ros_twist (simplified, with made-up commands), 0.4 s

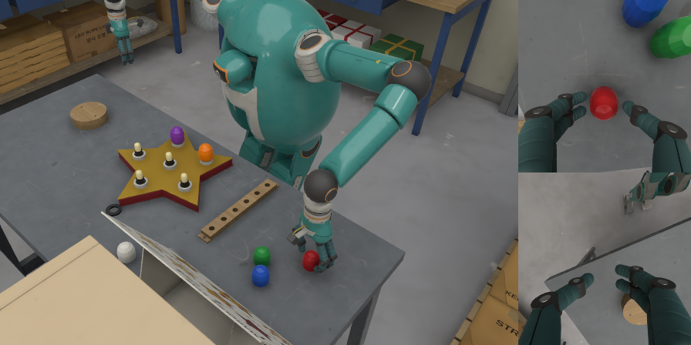R 319 -428 143, 0 1 -100, 15 99 1, 30, tips 0 -24 145, 12 23 146, -12 23 147. L 315 571 38, -1 0 -100, 0 -100 0, 51, tips 0 34 146, 12 -33 147, -12 -34 147. Base. Camera 866 1072 948, -46 -60 -66, -80 60 1

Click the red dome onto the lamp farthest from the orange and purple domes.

right_twist: {linear: {x: 0.000, y: 0.000, z: 0.000}, angular: {x: 0.00, y: 0.00, z: 0.00}}
right_gripper: {position: 0.030}
right_thumb: {thumb_x: 0.000, thumb_y: 0.000, thumb_z: 0.000}
right_index: {index_x: 0.000, index_y: 0.000, index_z: 0.000}
right_middle: {middle_x: 0.000, middle_y: 0.000, middle_z: 0.000}
left_twist: {linear: {x: 0.000, y: 0.000, z: -0.018}, angular: {x: 0.00, y: 0.00, z: 0.00}}
left_gripper: {position: 0.036}
left_thumb: {thumb_x: 0.000, thumb_y: -0.013, thumb_z: 0.000}
left_index: {index_x: 0.000, index_y: 0.013, index_z: -0.001}
left_middle: {middle_x: 0.000, middle_y: 0.015, middle_z: 0.000}
cmd_vel: {linear: {x: 0.000, y: 0.000}, angular: {z: 0.000}}
